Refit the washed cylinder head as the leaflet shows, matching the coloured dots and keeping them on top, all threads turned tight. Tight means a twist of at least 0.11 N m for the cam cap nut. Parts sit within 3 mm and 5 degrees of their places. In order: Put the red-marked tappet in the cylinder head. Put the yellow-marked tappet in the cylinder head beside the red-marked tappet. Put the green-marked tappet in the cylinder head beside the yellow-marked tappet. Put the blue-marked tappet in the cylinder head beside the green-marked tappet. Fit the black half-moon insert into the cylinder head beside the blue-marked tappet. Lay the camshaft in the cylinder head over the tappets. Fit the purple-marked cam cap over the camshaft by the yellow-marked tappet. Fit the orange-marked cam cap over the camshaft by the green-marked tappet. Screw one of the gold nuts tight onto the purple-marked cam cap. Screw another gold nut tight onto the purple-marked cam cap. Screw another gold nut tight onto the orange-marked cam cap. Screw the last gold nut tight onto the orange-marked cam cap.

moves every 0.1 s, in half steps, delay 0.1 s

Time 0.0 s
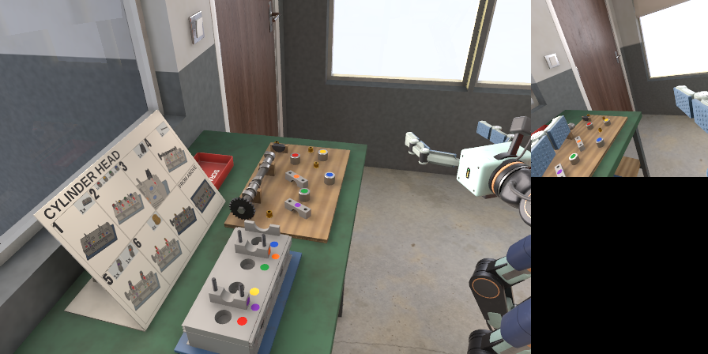C534 R583603430481507598598500519138e646528381

hold
B502500504
B508500514
B517500527
B525501540
B532502552
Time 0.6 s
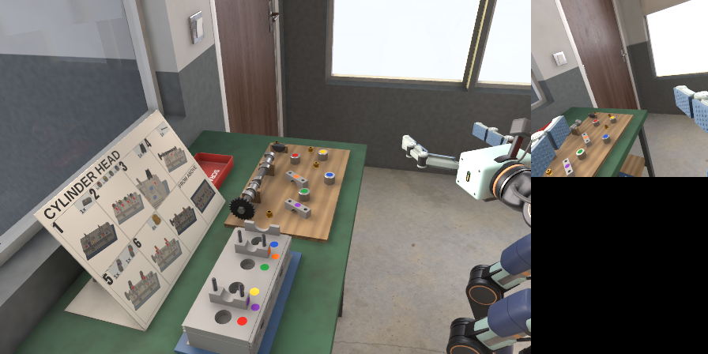C534 R579602427476507597597500524138e645528382

B537502561
B541502567
B543503572
B544503574
B543503573
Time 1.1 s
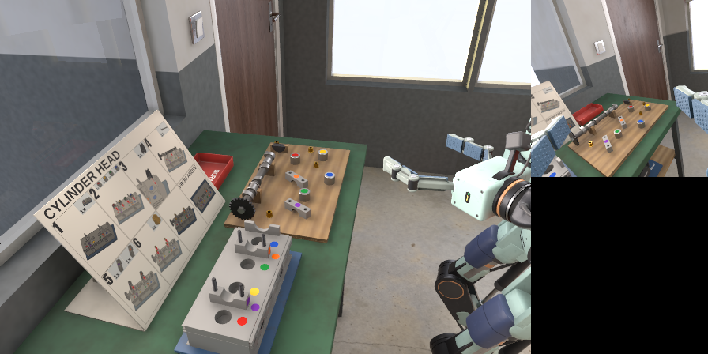C534 R564603412453507588588500547138e640528384

B541503569
B538503563
B533502554
B526501543
B519500532
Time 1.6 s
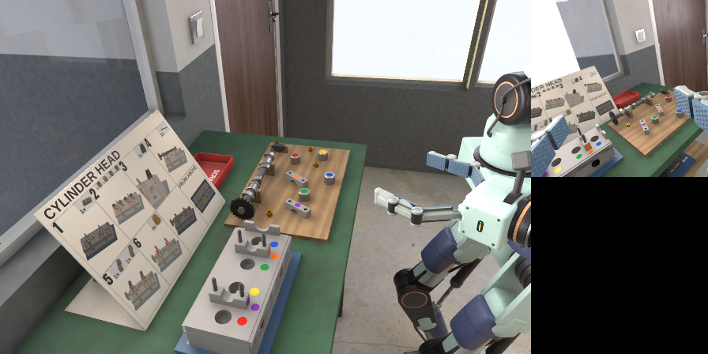C534 R554603394433507574574500567138e633528385

B510500518
hold
hold
hold
hold
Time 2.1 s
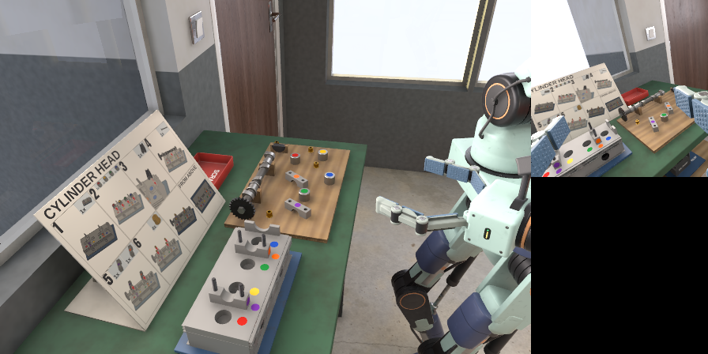C534 R553603390430507571571500570138e632528385

hold
R496504514
R491512533496500498460
R483520560488502497460
R476524579479506492460
R472526593474508490460
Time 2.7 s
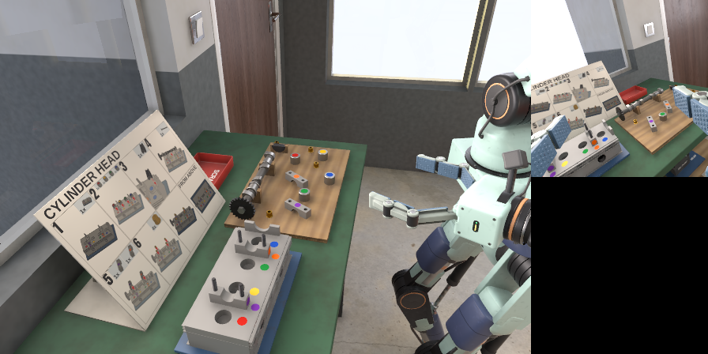C534 R550605397430510571571502570132e630526387

R471528595469508490460
R473530596468510489460
R474528594470510488460e472458573
R472528593470512488467
R472528593470514488500
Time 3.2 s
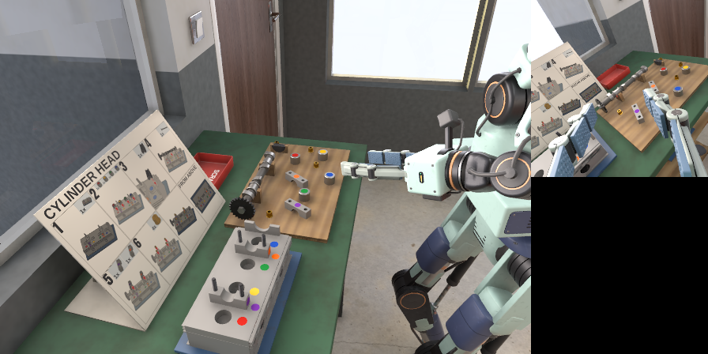C534 R542613423438535570577513562063e622514405

R469528594472514489500
R469528594472514489500
R472528593474514490500
R472528593475516488500
R470526592475516488500
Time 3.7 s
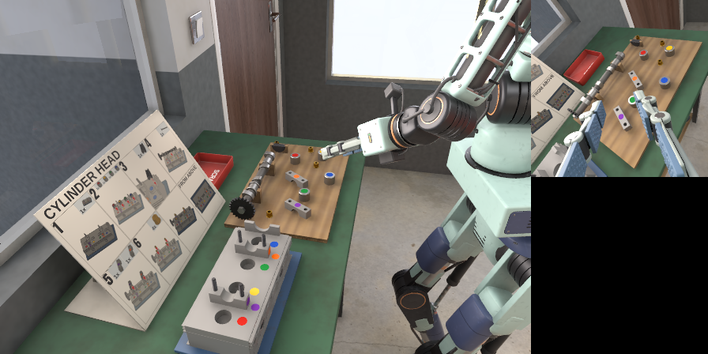C534 R534621449452559565587519546044e614507424

R467526593476516489500
R468526591478518490500
R467526590479518488500
R467524590479518488500
R468524587481518489500e429520506
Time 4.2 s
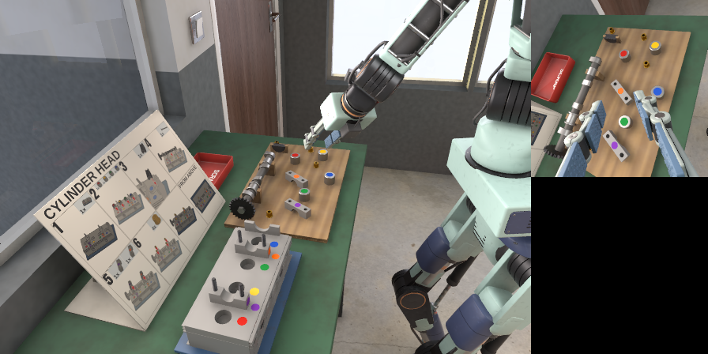C534 R526628475471578556595516527044e604508429

R469524585483518490500
R469524585485518489500
R472528588484518486500
R471532590484520486500
R474536583485518489500
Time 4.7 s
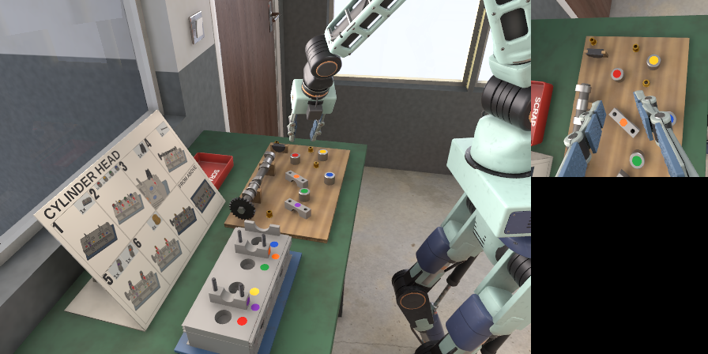C534 R518636498490589545600507507044e583515438

R479540568491512491500
R488536545495506496500
R494528522
R498516508
R500506500500500500500
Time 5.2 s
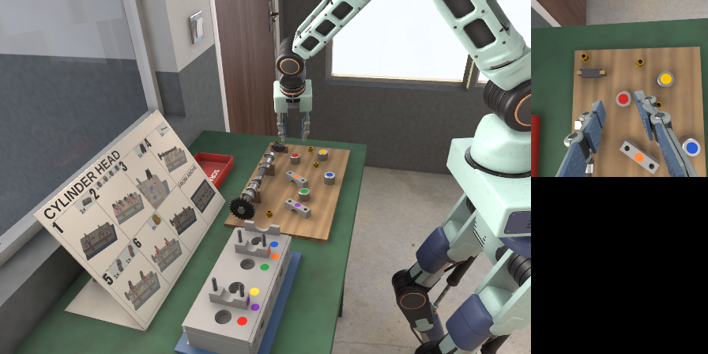C534 R513646514502593538600500496044e568524450

hold
hold
R502510501
R503522504
R505540504
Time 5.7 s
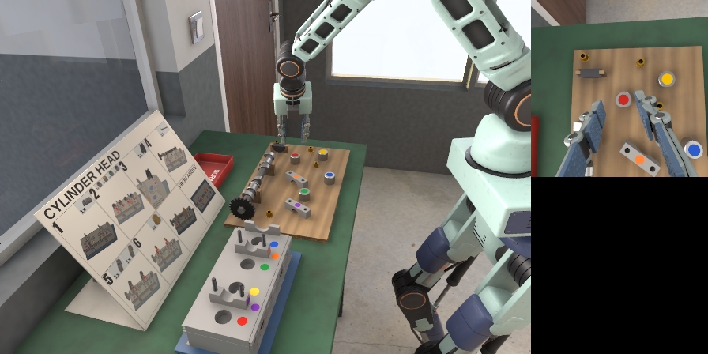C534 R513647514502593538600500496044e567525450

R504550506
R505548509
R504538511
R500524509
R499516506e488512497
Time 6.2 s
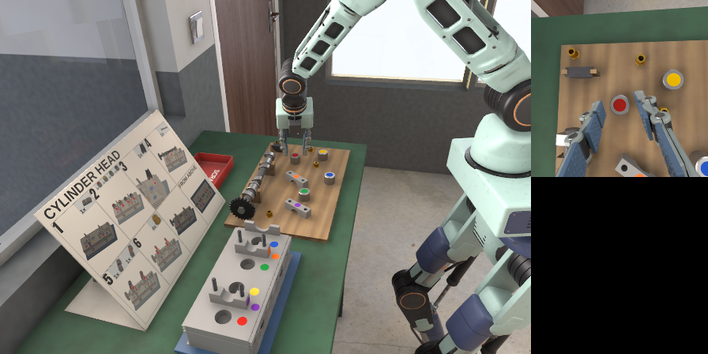C534 R514659516502593538600499496044e561530452

R501508503e494506495
hold
hold
R500500500500500500475
hold
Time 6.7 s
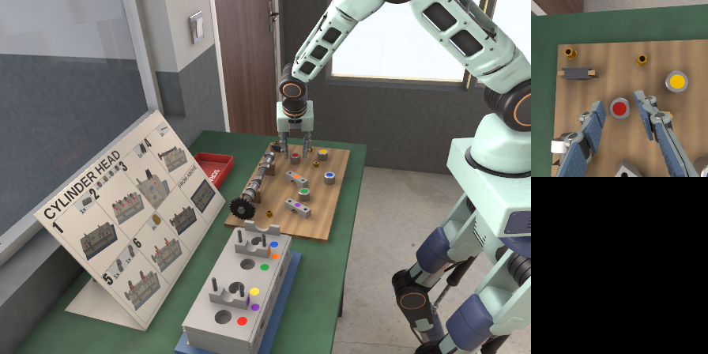C534 R514661517502593537600500496044e559532452

hold
hold
hold
hold
hold
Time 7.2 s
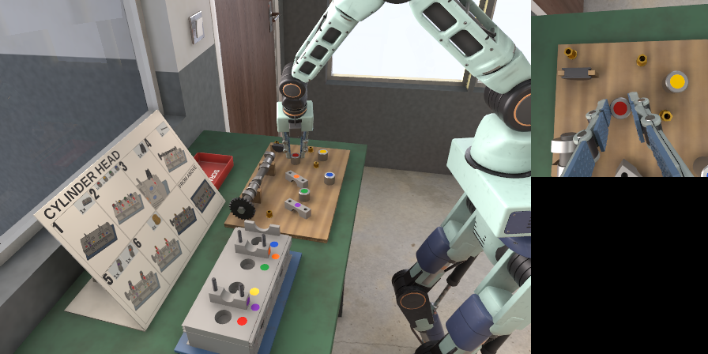C534 R514661517502593537600500496028e559532452

hold
R500484500
R500462500
R500436500
R499418497499502502500
R495418482498508504500
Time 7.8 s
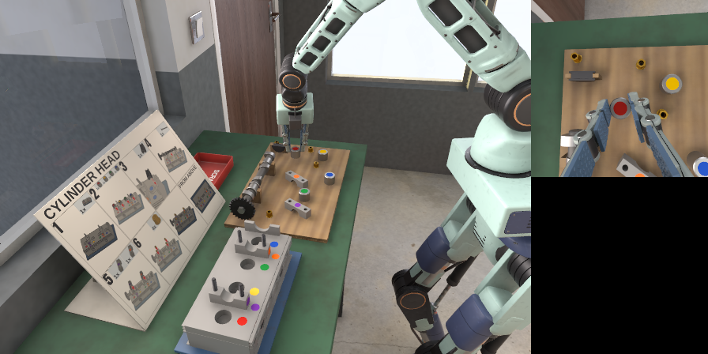C534 R514653517502593538600500496028e564528452

R490430464497516505500
R481448436494534513500
R475462413488552521500
R473474401485562522500
R472484399484566521500
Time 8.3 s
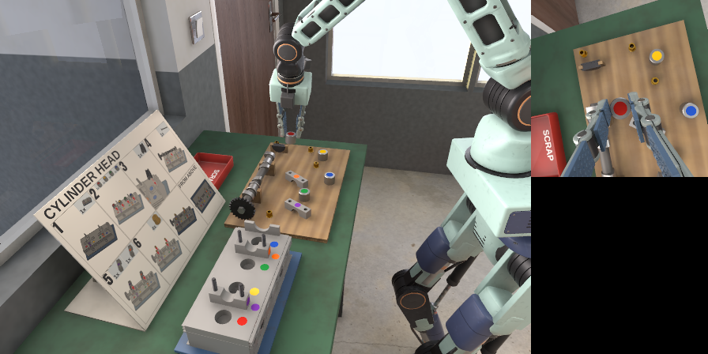C534 R510636503500595532595510471028e573520445

R471488398484570521500e503502460
R471488398482570520500e503502460
R471490396483568518500
R471490398482570516500
R471488398481570513500
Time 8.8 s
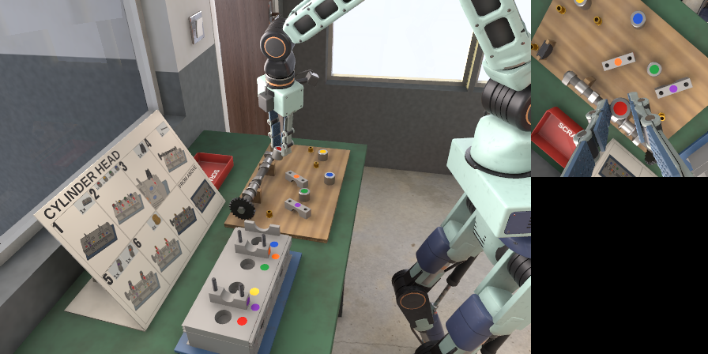C534 R503632475498598518555516418028e575519435

R472488399481570511500
R472490399481570509500
R472490399481570507500
R471488398480572504500
R471488396479572503500
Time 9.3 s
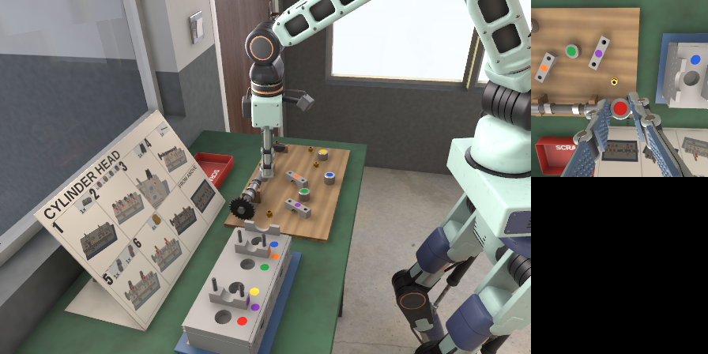C534 R495629447496600503491503400028e575521426

R472490399479570501500e495516463
R472490399478570499500e495518460
R471488396479570497500
R471488396478572494500
R472490399477570493500
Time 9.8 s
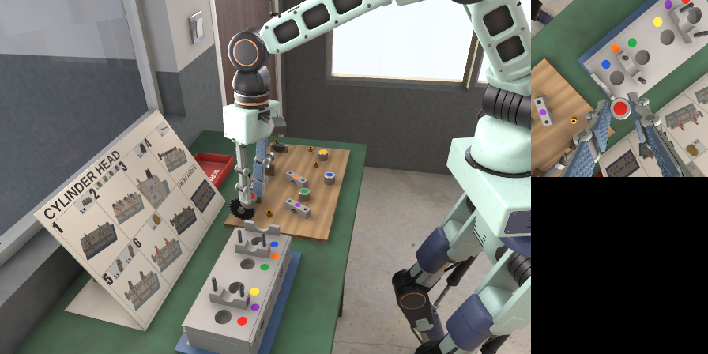C534 R487626418493599488431487429028e573526416

R471490398477570492500
R471490398476570489500
R471490398477568487500
R472494399476566484500
R472500399476564484500
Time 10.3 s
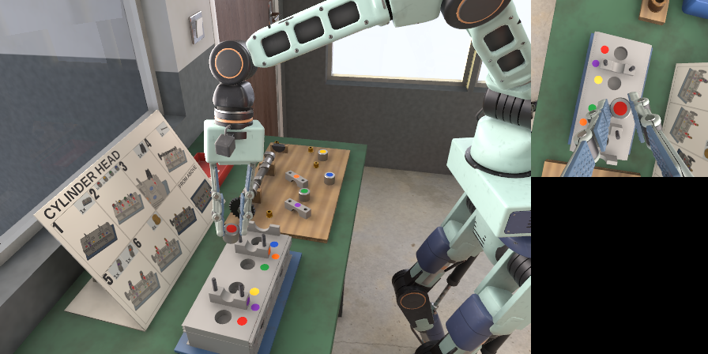C534 R479623390491596474401487489028e570533408

R475514411482550487500e486538469
R481524432488532492500
R488528459493516497500
R494522484
R497512496
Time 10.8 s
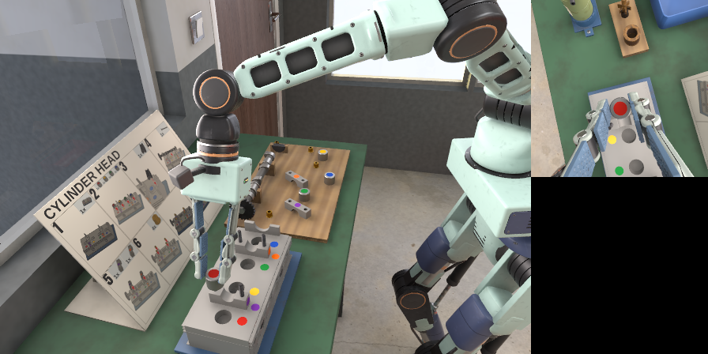C534 R473627369489593465404499529028e567542401

R500504500500500500500
hold
hold
R499500502
hold
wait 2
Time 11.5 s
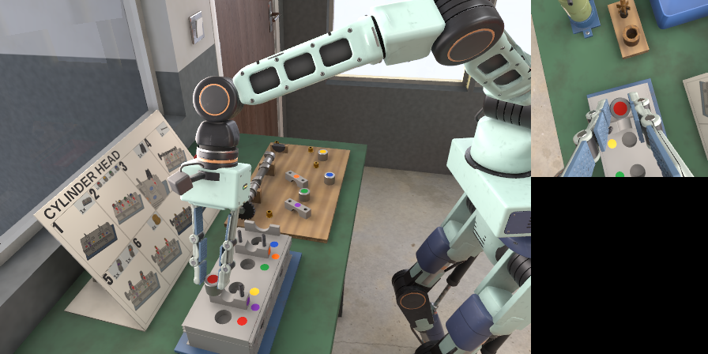C534 R473629369489593464404500529028e566543401

R499500502
hold
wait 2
R505510498
R510522498501500498500
R510534498
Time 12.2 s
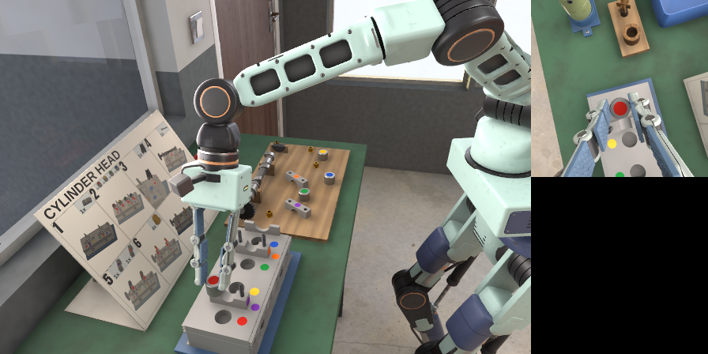C534 R474631369489593464404500529028e566543401

R504546500
R500548500
R500544500
R502532501
R502520501
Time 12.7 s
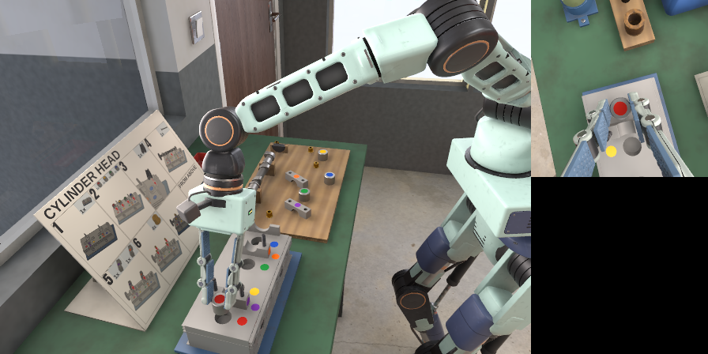C534 R475642368490593465404500529028e564546399

hold
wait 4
R501500498
hold
R501498498
hold
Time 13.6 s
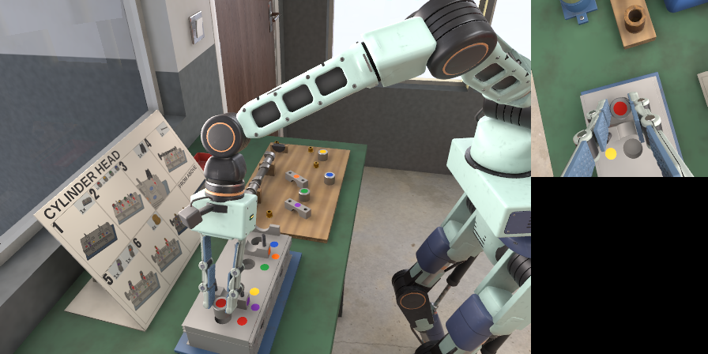C534 R475644368489593465404500529028e564547399

hold
R500500500
R500506500
R500514500
R500520500498500499500
R500522500
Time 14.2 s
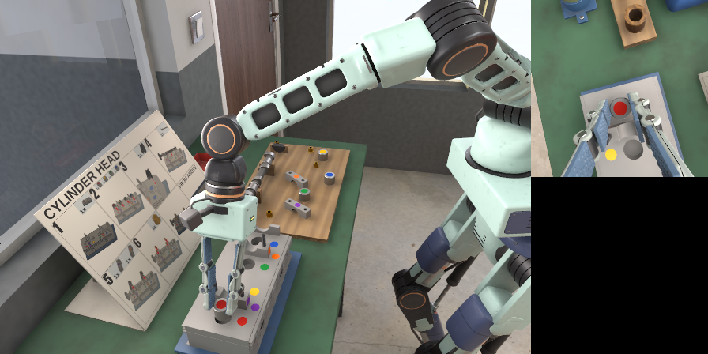C534 R475645368489593465404500529028e564547399

R500522500
R500520500e497512492
R502514501
hold
hold
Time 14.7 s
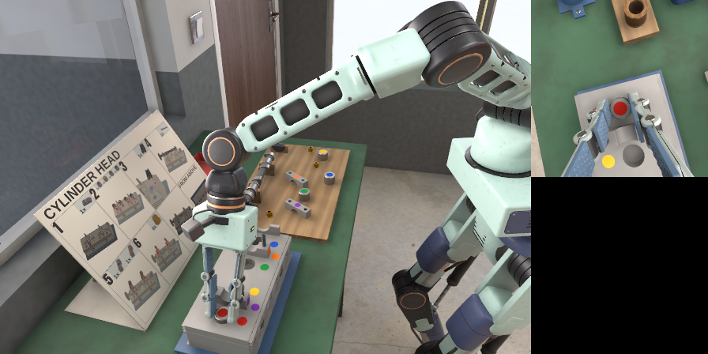C534 R475650368490593464404501529028e562550398

R500500500500500500510
R500500500500500500509
hold
hold
hold
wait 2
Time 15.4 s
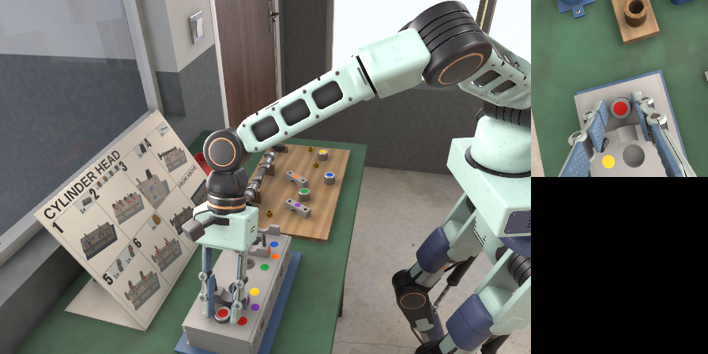C534 R475650368489593464404501529037e562550398

hold
R500484500
R500464500
R500436500
R502418501
R505420509
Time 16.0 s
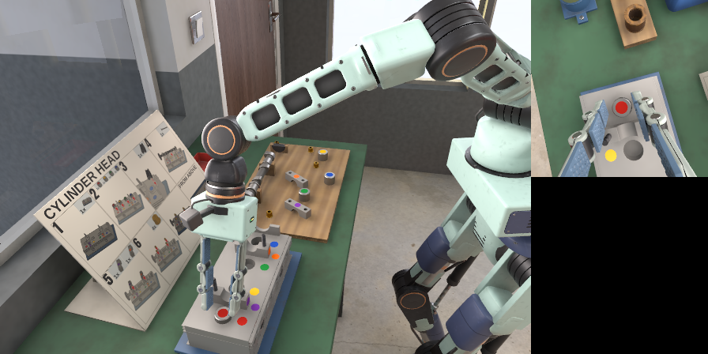C534 R475643368489593464404500529037e564546399

R510436525500502500507
R522456552502508501500e533456513
R535474581502514501500e543448518
R543490593501516503500e544446525
R543500597501518503500e542448528
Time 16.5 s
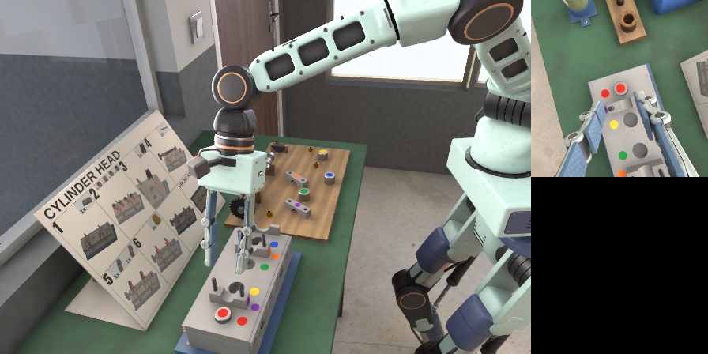C534 R480627379486593465406499535044e573534403

R544506596501520503500e537456529
R544510596501520503500
R544510596501520503500
R543510597502520501500
R542508595501520503500
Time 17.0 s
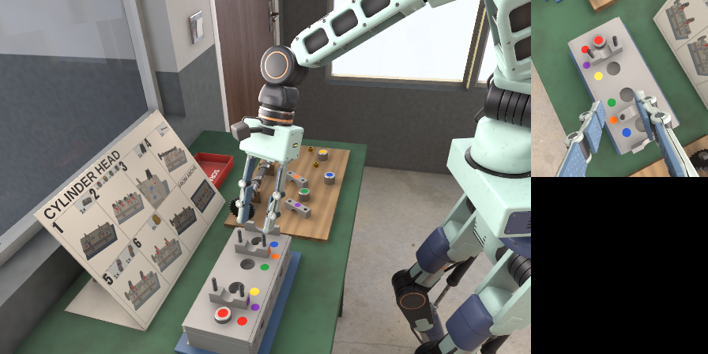C534 R491629405476592468414496552044e583521412

R542510595499520502500
R544510596499520502500e521476536
R544510596499520502500e519480535
R544510594498518504500e517482539
R544510596498518504500
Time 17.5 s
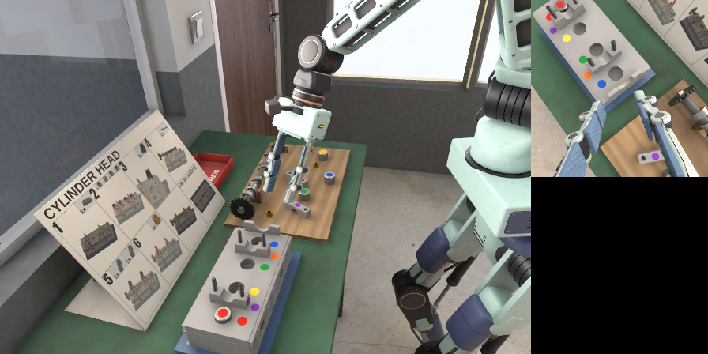C534 R503631432468590472426494567044e590514423

R542510595498520504500
R542510595498520504500
R542510595498520504500
R542510595496520505500
R542510595496518505500e486500529
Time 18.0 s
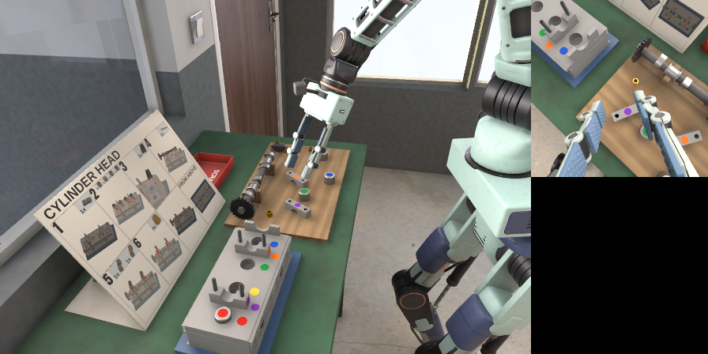C534 R515634458459588477440493580044e593510435

R542510595496518505500e480504528
R543510593496518505500e475508530
R542510595496520505500e469512534
R541512592496520505500e462516539
R542512595495518506500e458522547
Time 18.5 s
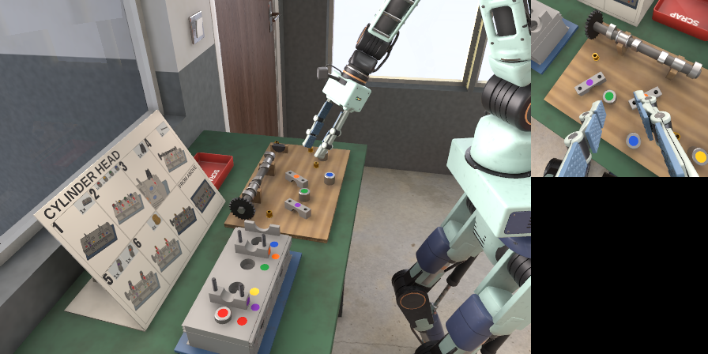C534 R526636484450584480456494589044e587512444

R542514595495518506500e454528556
R542518595493518506500e452534564
R539526591493518506500e452542575
R537536586495516506500e456548581
R532544573496512505500e460552576
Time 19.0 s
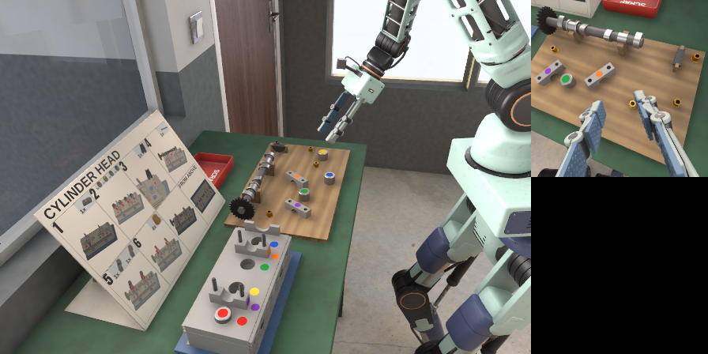C534 R538641510442580484472498596044e574521461

R523548550496508503500e468550564
R511540527
R504528511
R502514501
R500504500
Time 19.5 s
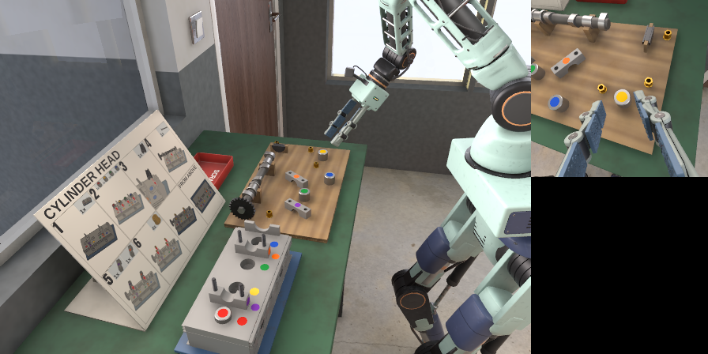C534 R543652522439578485478501597044e567532477

hold
R500500500
R500502500
R491510500
R479518497
R471528495
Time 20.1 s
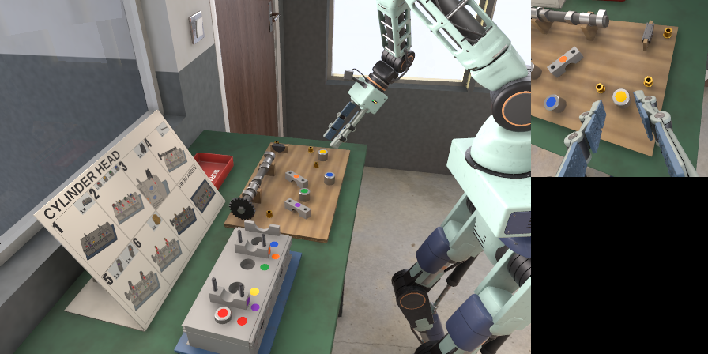C534 R542654522439578486478500598044e566533477

R471532495
R478528496
R486518498
R492508498
hold
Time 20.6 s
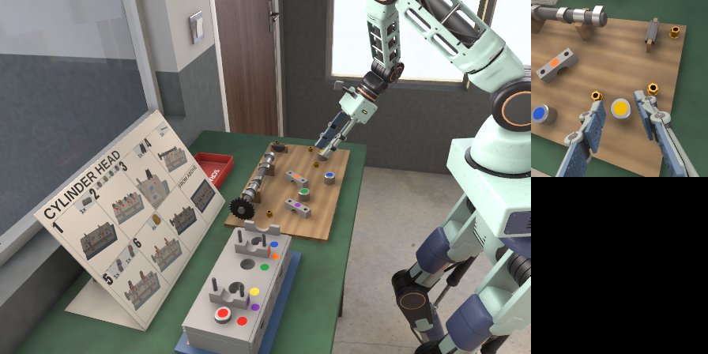C534 R536660521439578486478500598044e562538478

hold
R502500501500500500475
hold
R500500500
hold
hold
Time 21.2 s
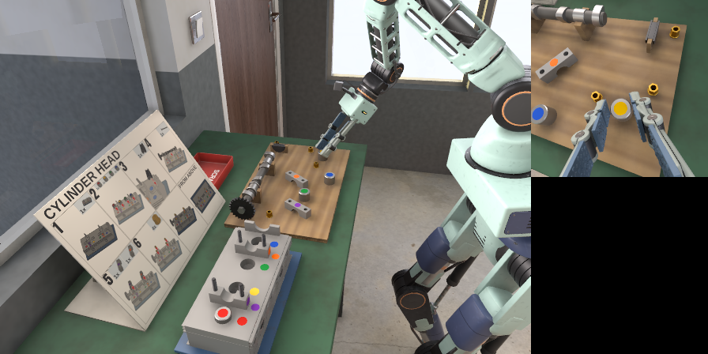C534 R536661521439578486478500598029e562538478

hold
hold
hold
R500484500
R499464497
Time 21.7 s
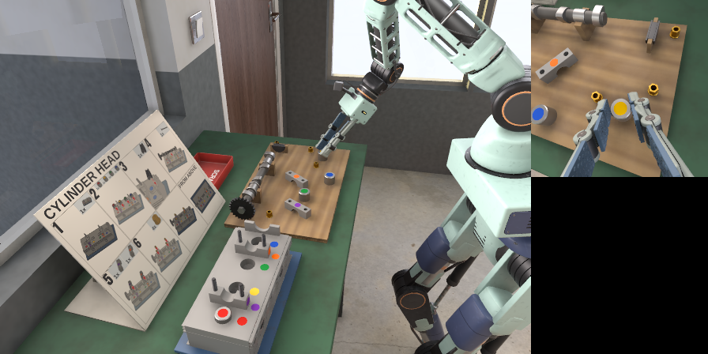C534 R536661521439578486478500598028e561538478

R496440489500498500500e524456463
R490426475501496498500e533444445
R480428449502488496500e540440433
R469440426502482496500e543446427
R463454414502478496500e540454428
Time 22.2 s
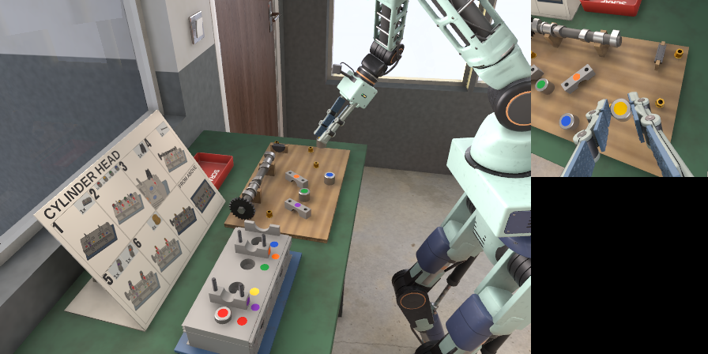C534 R533645515441579484474500596028e569525466

R461466409503478495500
R460474406502478496500
R460478402502476496500
R462482403502476496500
R459484404499476497500
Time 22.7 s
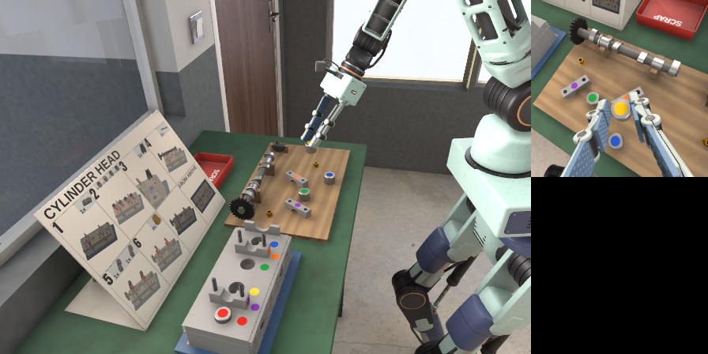C534 R523636490449582475454499589028e580516449

R459486404498478499500e515494463
R459486404498478499500
R460484402500476500500
R459484404500476500500
R459484404498478499500
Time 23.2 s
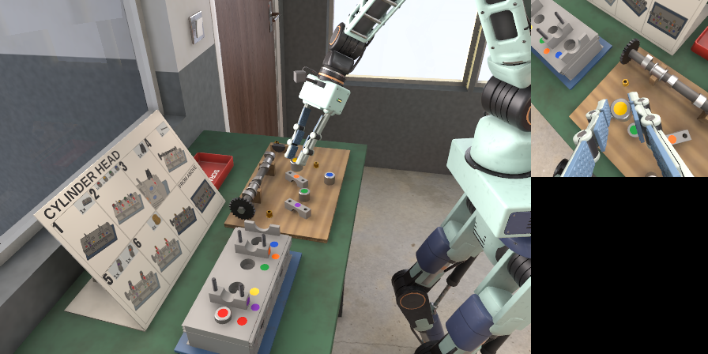C534 R512632463457583465436499577028e585513439

R460486402498478499500
R460486402497478501500
R461486404497478501500e484512468
R459486404495476502500
R459486404495478502500
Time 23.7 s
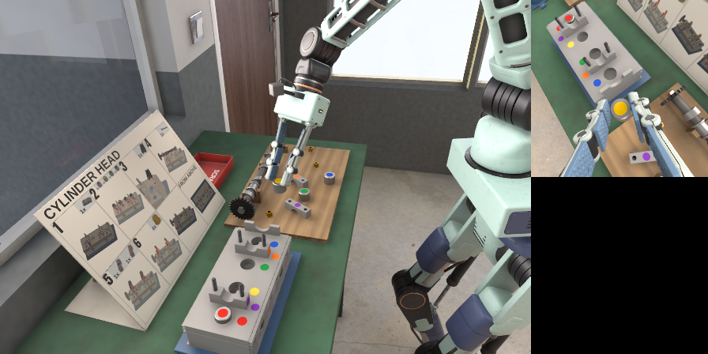C534 R501628436467583456421501561028e584515431

R459486404496478503500
R460486402496478505500
R460488402494478504500
R459488404494478504500e472528469
R459494404494478504500e469534468
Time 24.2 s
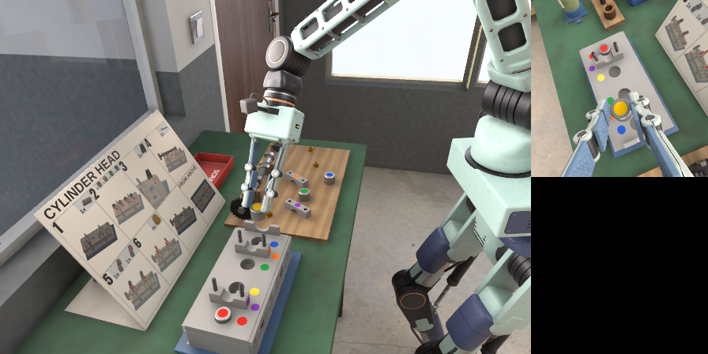C534 R490624409476581447410501543028e577520424

R460504406493480506500e467536471
R468520423496486505500
R477538445496494503500
R489554473
R494562493499500502500
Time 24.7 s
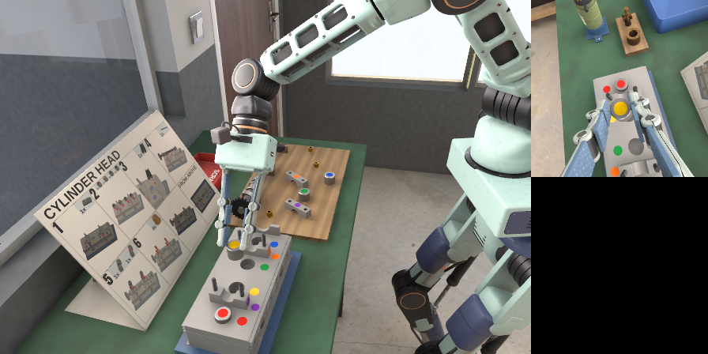C534 R481628386483578440404501528028e568530417

R499552502
R501534503
hold
R501504503
hold
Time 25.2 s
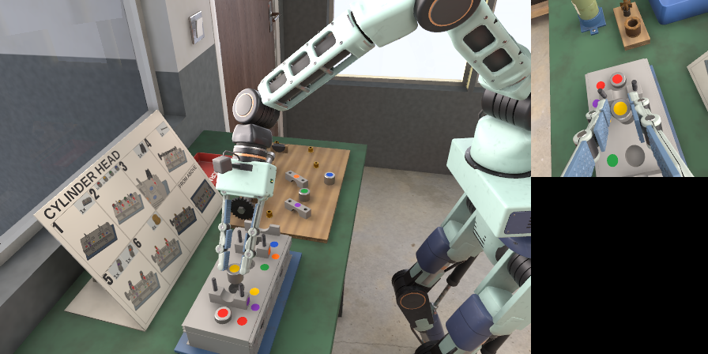C534 R480639385482578440404500528028e564535416

hold
R500514500
R499526502
R497532501
R500530500498500499500
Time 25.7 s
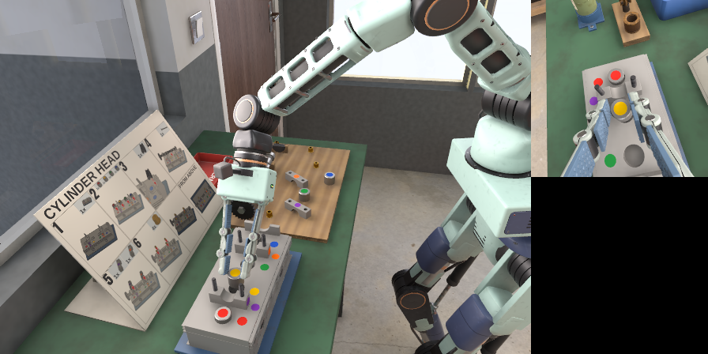C534 R480643386482578440404500528028e563536416

R500526500
R500522500
R502520501
R500516500
hold
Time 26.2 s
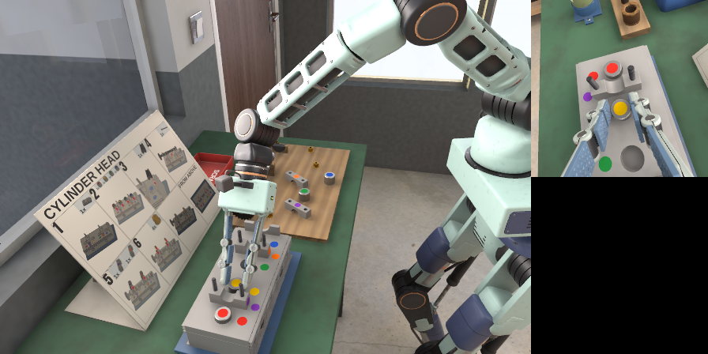C534 R480650386482577439404500528028e559540416

R500502500
Re502504492
hold
hold
R500502500501500498510
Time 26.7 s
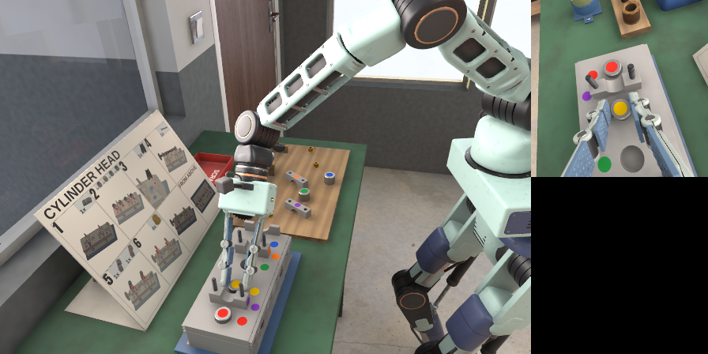C534 R480650386482577439404500528028e559541415

R500502500501500498508
hold
hold
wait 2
R500484500
R500464500
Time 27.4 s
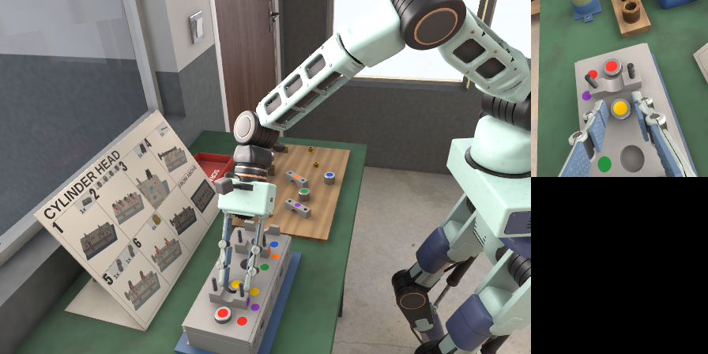C534 R480650386483578439404501528036e559541415

R500436500
R502418501
R505422509
R508436521502500501508
R519458549504500500500e525470514
